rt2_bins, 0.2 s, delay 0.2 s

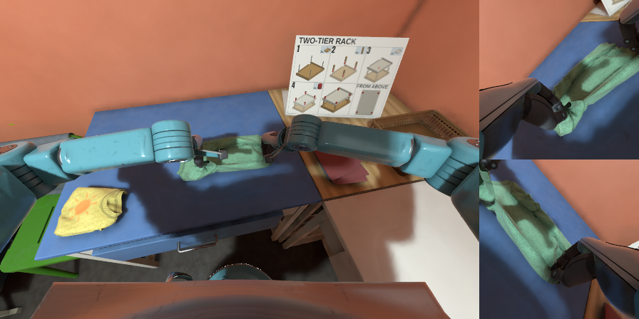R 503 -101 826, -8 -3 -100, 94 34 -8, 0, tips 17 45 123, 22 55 126, 3 51 124. L 448 120 873, -8 -1 -100, -98 -18 9, 0, tips 16 -44 121, 18 -59 125, 4 -57 125. Base. Head 0 55. Camera 155 0 1314, 57 0 -82, 0 -100 0

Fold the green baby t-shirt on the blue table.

0 135 129 126 123 139 128 255 128 129 128 128 128 128 128 128 128 146 132 122 126 138 125 255 128 128 128 128 128 128 128 128 128 128 128 128 128 128
